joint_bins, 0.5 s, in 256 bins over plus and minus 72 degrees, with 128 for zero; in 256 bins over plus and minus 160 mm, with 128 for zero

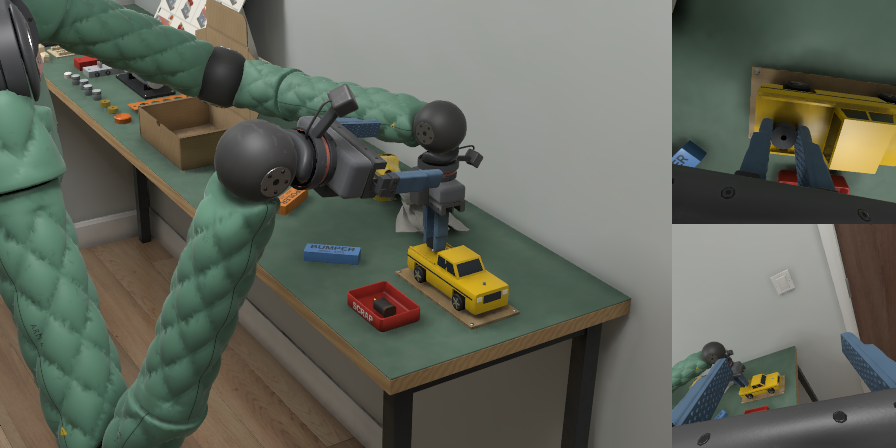R joints 8 16 45 144 -114 88 -3, 536 -465 442, 92 33 -20, 29 -93 -21, 110. L joints 58 22 -71 89 -120 94 67, 792 -11 74, 0 0 -100, 11 -99 0, 23. Torso joints 824. Base. Camera 71 -1605 935, 29 85 -43, 95 -32 0

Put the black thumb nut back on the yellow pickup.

128 128 128 128 128 128 128 255 128 128 128 127 128 127 128 45 128 128 128 128
